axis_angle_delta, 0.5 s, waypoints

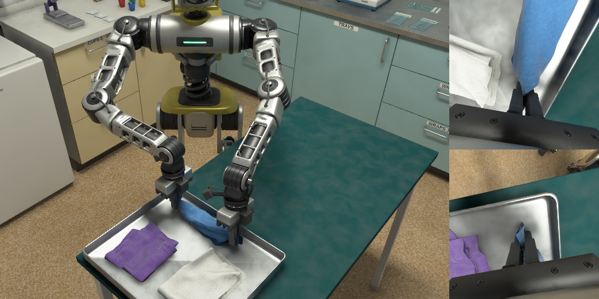R 483 -47 31, -1 0 -100, -78 62 1, 5. L 624 131 31, 16 -1 -99, -78 61 -13, 6. Base. Camera 1454 102 1003, -79 0 -62, -1 100 1

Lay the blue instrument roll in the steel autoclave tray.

right position: 0.9 -0.8 -0.7; rotation: 0.32 0.36 0.88 0.6; gripper: 0.4
left position: 0.6 -0.5 -0.8; rotation: 0.00 -0.68 0.73 0.7; gripper: 0.5
base: 0.0 0.0 0.0
